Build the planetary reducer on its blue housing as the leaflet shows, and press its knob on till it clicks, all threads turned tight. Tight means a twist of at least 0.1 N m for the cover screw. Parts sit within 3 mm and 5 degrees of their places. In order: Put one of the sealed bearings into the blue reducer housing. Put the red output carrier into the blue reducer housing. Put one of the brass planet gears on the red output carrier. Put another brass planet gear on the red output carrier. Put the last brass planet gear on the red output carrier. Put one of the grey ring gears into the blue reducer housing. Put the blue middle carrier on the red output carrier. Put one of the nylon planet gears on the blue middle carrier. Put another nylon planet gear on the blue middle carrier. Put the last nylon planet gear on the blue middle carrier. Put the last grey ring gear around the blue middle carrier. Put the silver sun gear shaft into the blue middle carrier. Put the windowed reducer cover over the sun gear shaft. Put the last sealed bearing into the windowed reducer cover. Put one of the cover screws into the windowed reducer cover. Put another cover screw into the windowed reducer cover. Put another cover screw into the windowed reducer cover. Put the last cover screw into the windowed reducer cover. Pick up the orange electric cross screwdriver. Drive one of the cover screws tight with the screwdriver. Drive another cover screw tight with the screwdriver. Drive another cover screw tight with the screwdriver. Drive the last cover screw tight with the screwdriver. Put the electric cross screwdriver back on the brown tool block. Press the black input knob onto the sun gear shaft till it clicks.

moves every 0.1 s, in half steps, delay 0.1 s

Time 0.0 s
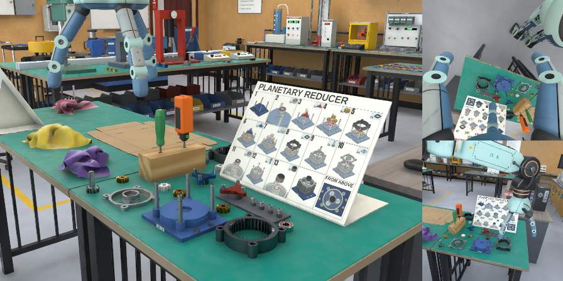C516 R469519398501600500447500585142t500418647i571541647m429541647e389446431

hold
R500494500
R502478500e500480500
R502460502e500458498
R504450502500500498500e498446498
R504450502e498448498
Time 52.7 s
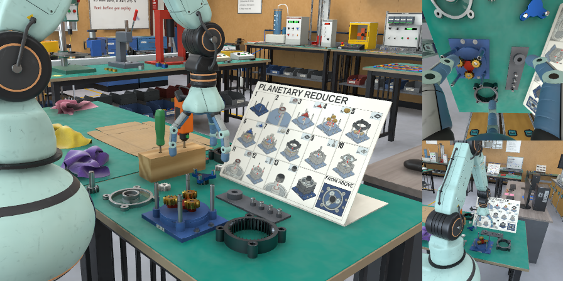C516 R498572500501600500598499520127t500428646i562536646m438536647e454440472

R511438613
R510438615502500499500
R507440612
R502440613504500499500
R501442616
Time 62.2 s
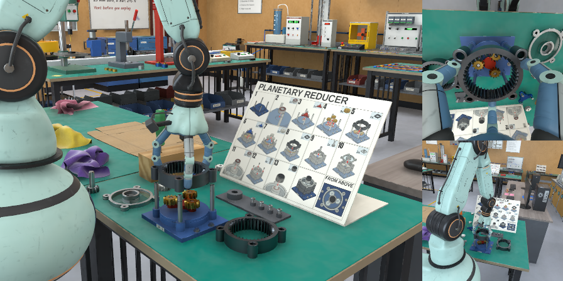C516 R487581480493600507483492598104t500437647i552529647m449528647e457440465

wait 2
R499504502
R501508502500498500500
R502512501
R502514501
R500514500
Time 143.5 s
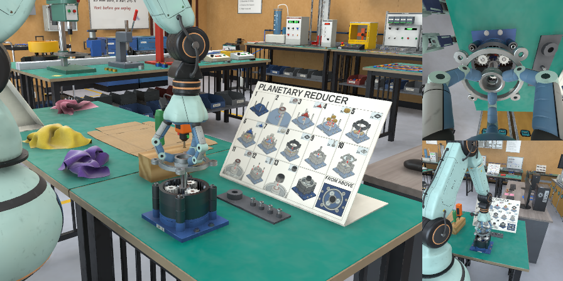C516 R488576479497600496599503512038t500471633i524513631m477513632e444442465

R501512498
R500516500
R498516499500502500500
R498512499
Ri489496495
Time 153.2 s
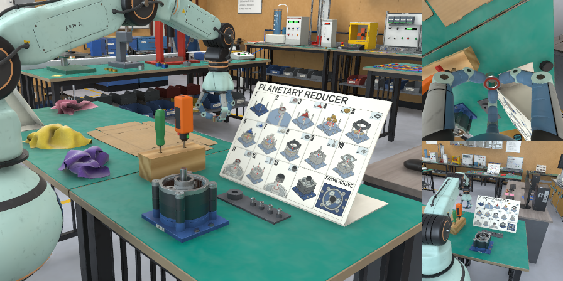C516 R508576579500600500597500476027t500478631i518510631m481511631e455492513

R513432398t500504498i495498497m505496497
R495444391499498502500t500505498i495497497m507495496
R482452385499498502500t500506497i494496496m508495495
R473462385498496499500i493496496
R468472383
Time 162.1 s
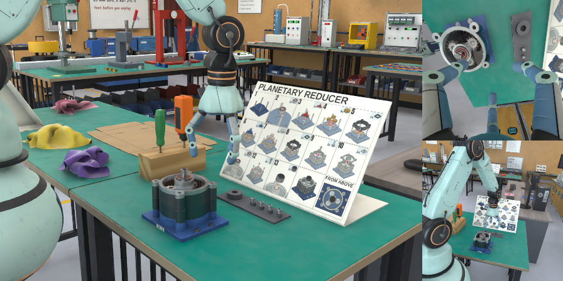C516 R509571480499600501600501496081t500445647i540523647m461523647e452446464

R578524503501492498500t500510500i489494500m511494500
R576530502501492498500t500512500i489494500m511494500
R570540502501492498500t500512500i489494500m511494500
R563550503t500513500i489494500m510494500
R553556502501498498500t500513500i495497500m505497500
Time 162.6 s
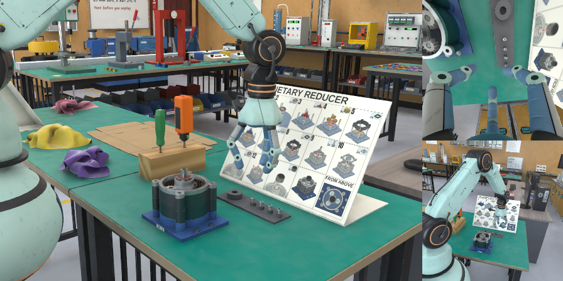C516 R530579481499600500600501504047t500462647i525514647m476514647e466460465

R543558501t500513500i495497500m504497500
R531554502501498498500t500502499i497498499m503498499
R520548503t500504498i491494497m509495497
R510540501t500502499i498499499m502499499
R506532502t500508498i493496497m506497497
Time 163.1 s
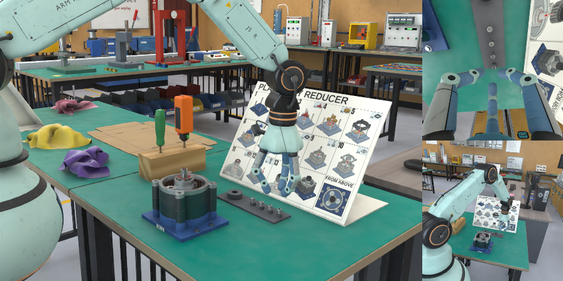C516 R541593481499600500600501505024t500475646i516509646m485509646e477475467

R502522501t500511496i490494494m510494494
R500514500t500501501i503502501m497502501
Rt500498501i502501501m498501501
R500502500t500501500i498499500m502499500
Rt500499501i505503502m495503502
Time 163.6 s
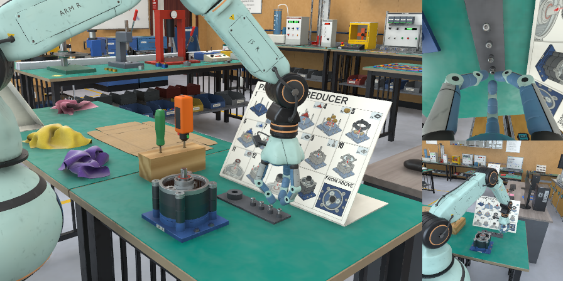C516 R541599481500600500600500505014t500482645i512507644m488507644e478478467

Rt500499502
hold
hold
R498510499
R498522499
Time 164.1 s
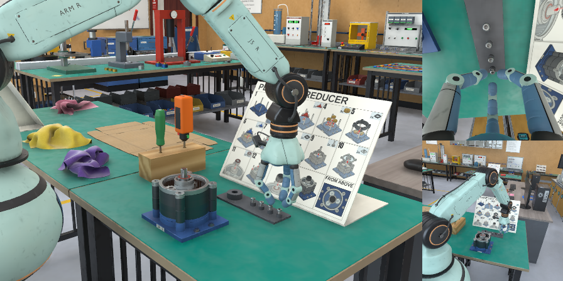C516 R541599481500600500600500505021t500481647i516509646m484509646e478478467

R500526500
R500524500
hold
R499504502
hold
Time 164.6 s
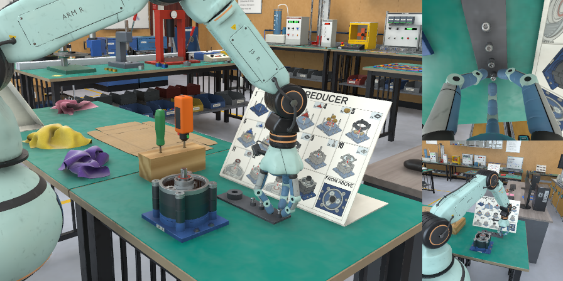C516 R541605481500600500600500505022t500481647i517509646m484509646e480482467

R500500500t500506500i496498501m503498501
hold
Rt500506500i496498500m504498500
Rt500506500i495497500m505497500
Rt500506500i495497500m505497500
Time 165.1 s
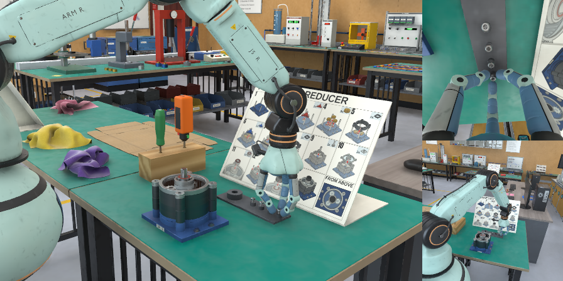C516 R541604481500600500600500505014t500486647i513508647m486508647e480482468

Rt500506500i495497500m505497500
Rt500502499i497498498m503499498
Rt500504497i493496495m507496495
Ri492496495
Rt500505497i493497496
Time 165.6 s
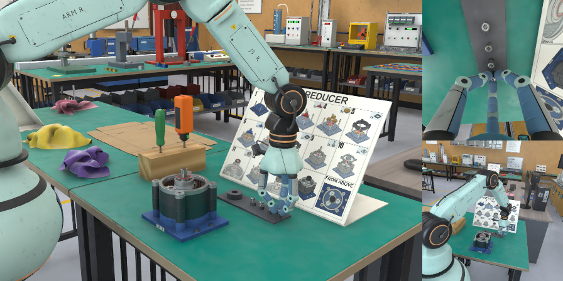C516 R541604481500600500600500505007t500490647i511506647m489506647e480482467

Rm506497497
hold
hold
R500490500
R500478500
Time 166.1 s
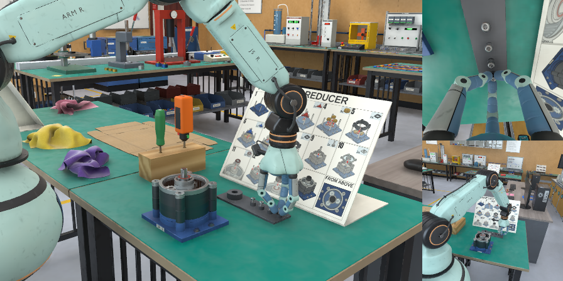C516 R541604481500600500600500505006t500491646i510506647m489506646e480482468

R498458499
R492440498
R476422498
R456410494
R432410492
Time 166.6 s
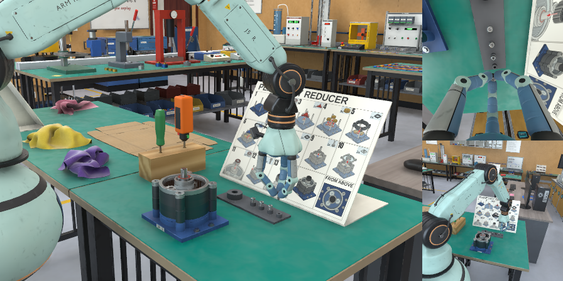C516 R539591481500600500600500505006t500491646i510506647m489506646e475472466

R413422491
R401440490
R395458490
R403478490
R422498491
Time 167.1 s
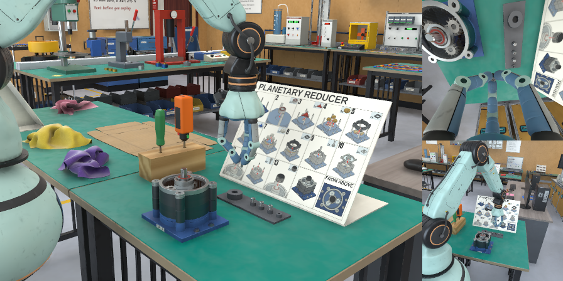C516 R516573479501600501600499505006t500491646i510506647m489506646e455449463

R448520494
R469536498499502502500
R486536498
R496526499499500502500
R498514499
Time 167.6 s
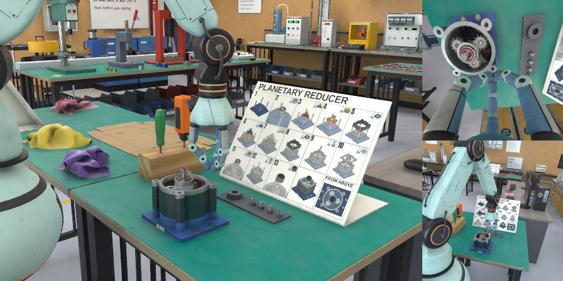C516 R503578478500600500600500504006t500491646i510506647m489506646e451446464

hold
R500500500
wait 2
R501506498
R501514498501500498500
R501518498t500504498i493498497m507498497
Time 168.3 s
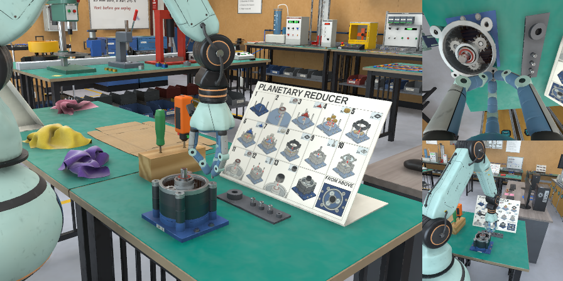C516 R503580478500600500600500504006t500491646i510506647m489506646e453447464

R500516500
hold
hold
R500500500
hold
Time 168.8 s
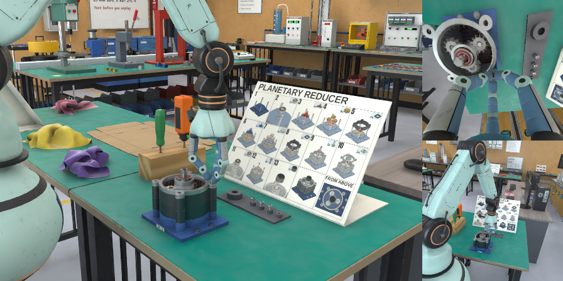C516 R503583478500600500600499504006t500491646i510506647m489507646e455449465

hold
R500504500
R500508500
R500510500
R500510500
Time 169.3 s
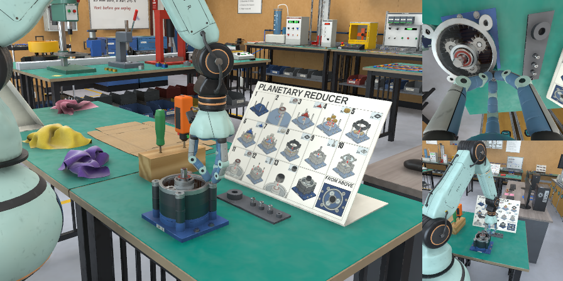C516 R503584478501600500600499504006t500491646i510506647m489507647e455449465

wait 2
R501502498
Rt500503499i494498497m504498498
Rt500501499i498499499m501499499
Rt500499500i501501500m499501500
Rt500497500i503502500m497502500
R502500501t500494500i504503500m496503500
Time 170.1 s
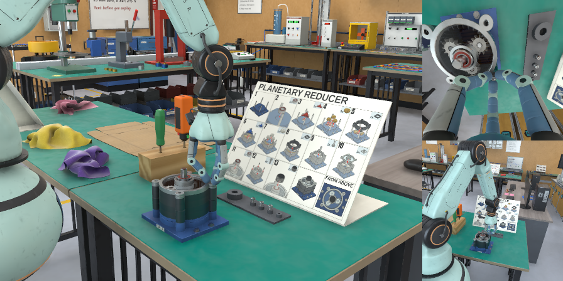C516 R502585477501600500600499504008t500490646i512507647m489507646e456450465

Rt500491500i505503499m495503500
R500500500t500492500i503501499m497501500
Rt500496501i501500500
Rm499500500
Rt500501500m499500500
hold
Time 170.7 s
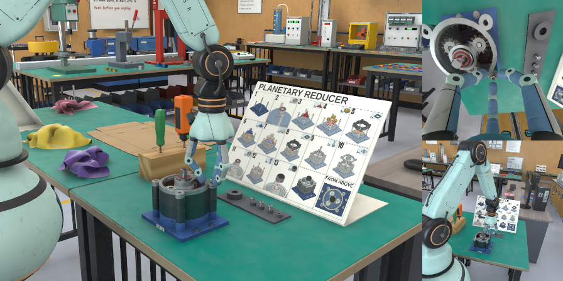C516 R503585477501600500600499504021t500481647i516509647m484510646e456450465

hold
R500490500
R502476501t500499500
R508460502
R517450505
R541462511
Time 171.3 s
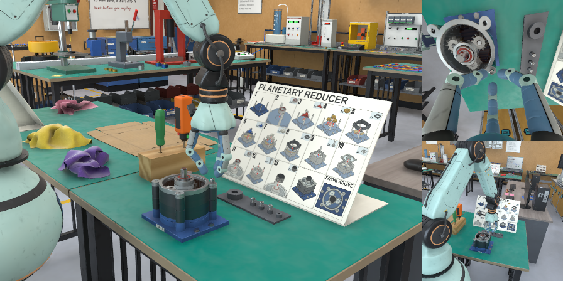C516 R504578478501600500600499504021t500481646i516509647m484509646e453447464

R568484518
R593512525
R606536529
R602562530500500500500
R586580526
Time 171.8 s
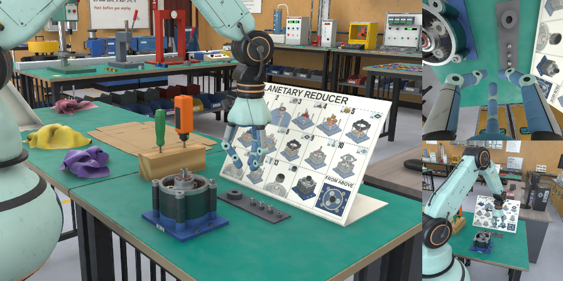C516 R526579483500600500600500504021t500481646i516509647m484509646e462456466

R559582518
R534576511501500498500
R515554506
R504534501
R500516500
